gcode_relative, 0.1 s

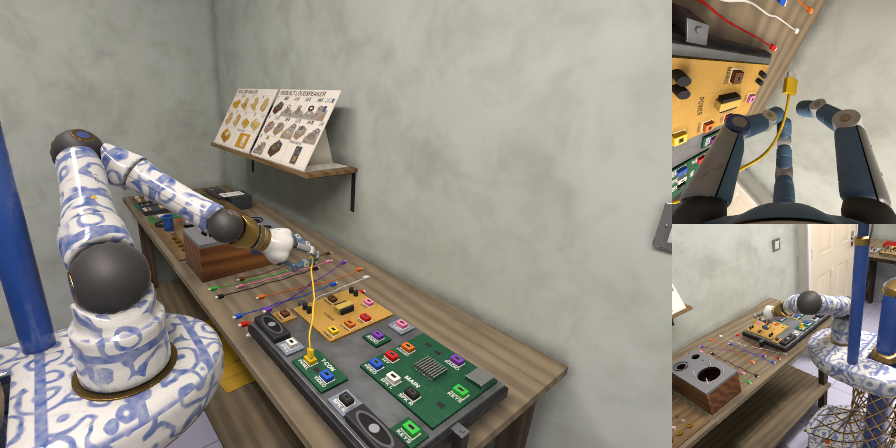R 519 123 179, 87 -6 -49, 49 -1 87, 11, tips 0 -9 147, 21 12 147, -7 4 146. Base. Camera 17 -637 588, 57 75 -33, 80 -60 2

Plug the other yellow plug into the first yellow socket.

G91 G1 X-1.4 Y1.2 Z0.2 A5.1 B2.3 C3.1 S9.5
